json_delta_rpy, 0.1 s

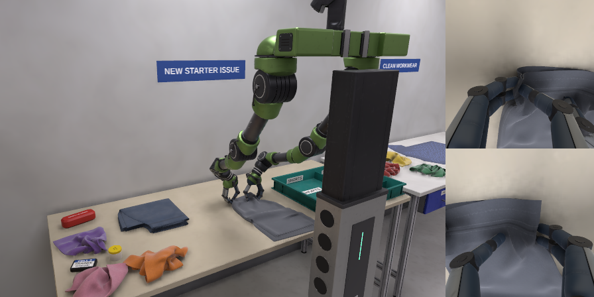R 584 -74 18, 0 6 -100, 0 -100 -6, 51, tips 0 -32 145, 12 35 146, -12 35 146. L 610 55 22, 1 -7 -100, 0 -100 7, 0, tips 0 6 140, 12 -10 144, -12 -10 144. Base. Camera -804 957 815, 82 -49 -28, -51 -86 0

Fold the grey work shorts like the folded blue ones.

{"right": {"position": {"x": 0.3, "y": 1.2, "z": -0.1}, "grip": 0.00, "thumb": {"thumb_x": 0.0, "thumb_y": 6.4, "thumb_z": -2.9}, "index": {"index_x": 0.0, "index_y": -6.5, "index_z": -2.6}, "middle": {"middle_x": 0.0, "middle_y": -6.2, "middle_z": -2.6}}, "left": {"position": {"x": 0.3, "y": 0.0, "z": -0.2}}}
